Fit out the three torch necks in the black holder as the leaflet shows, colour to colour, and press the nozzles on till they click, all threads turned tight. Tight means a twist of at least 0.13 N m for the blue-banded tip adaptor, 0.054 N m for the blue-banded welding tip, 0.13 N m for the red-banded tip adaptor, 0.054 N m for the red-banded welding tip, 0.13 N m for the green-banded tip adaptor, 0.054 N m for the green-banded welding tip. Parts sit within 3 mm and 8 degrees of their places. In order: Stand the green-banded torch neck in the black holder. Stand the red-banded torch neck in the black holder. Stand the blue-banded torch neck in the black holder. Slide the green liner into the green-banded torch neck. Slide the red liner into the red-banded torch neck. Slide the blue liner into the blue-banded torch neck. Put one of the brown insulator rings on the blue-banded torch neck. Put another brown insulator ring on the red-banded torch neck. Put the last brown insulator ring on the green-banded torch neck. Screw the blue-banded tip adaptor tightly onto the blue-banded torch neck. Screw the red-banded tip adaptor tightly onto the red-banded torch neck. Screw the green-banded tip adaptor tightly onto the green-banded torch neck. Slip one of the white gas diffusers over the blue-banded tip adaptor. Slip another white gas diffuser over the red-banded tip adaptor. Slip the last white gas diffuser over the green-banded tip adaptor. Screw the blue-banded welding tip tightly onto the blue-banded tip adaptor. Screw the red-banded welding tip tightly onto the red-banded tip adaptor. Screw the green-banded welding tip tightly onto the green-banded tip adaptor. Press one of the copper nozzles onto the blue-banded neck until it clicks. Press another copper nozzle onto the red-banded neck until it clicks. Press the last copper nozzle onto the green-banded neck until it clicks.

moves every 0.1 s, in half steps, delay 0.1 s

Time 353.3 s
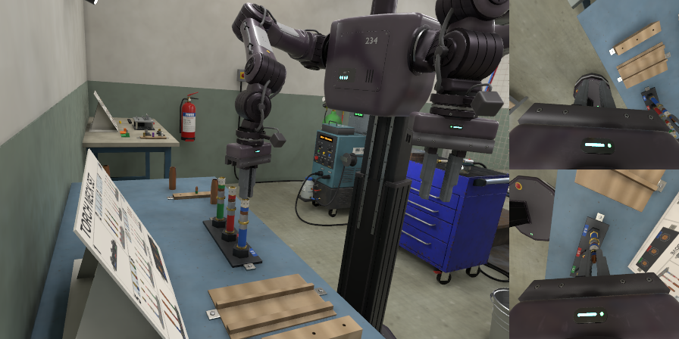C515 R495567443500600500425500434008e491461510 L568539377500600500403500524020e638459398

R500498504500616500500
R502498503500614500500
R502498503500614500500
R500498504500616500500e501520497
R500498504499616498500e500504496
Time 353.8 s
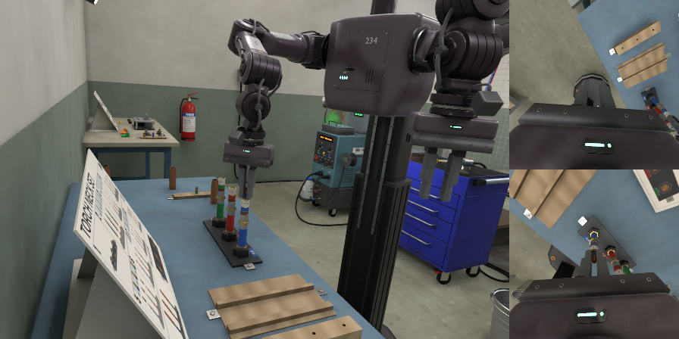C515 R495567443500600500407500538008e488470513 L568539377500600500403500524020e638459398

R502498503500614500500e505502492
R502498503500614500500e505500492
R502498503500616500500e504504495
R500498504500616500500e503506493
R500498504500616500500e505500492
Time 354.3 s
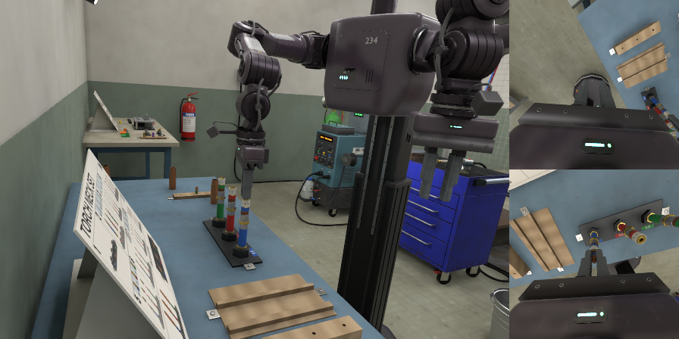C515 R495567444500600500493500600008e488471513 L568539377500600500403500524020e638459398

R500498504500616500500e505500492
R502498503500616500500e505504492
R502498503500616500500e505504492
R500498504500616500500e505498492
R500498504500616500500e506500494
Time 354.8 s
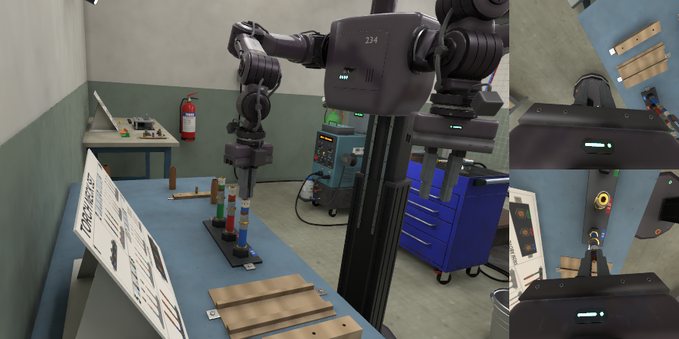C515 R495567444500600500591500541009e488470513 L568539377500600500403500524020e638458398

R502498503500616500500e505504492
R501498502500616500500e505502492
R500498504500616500500e502508496 Le494498499
R502498503500608500500
R502498503498568501500
